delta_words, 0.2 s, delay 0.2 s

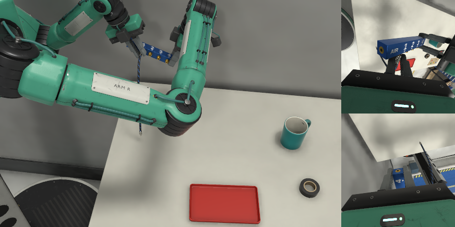R -5 945 1027, -42 91 -3, -12 -8 -99, 25. L -108 899 1011, 42 90 -12, 90 -43 -8, 12. Camera 1214, -1 77 64, 100 1 0

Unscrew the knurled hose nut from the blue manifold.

R right 1 tipaway 0 close 25 L right 1 down 3 tipnear 2 ccw 2 tipright 19 close 12
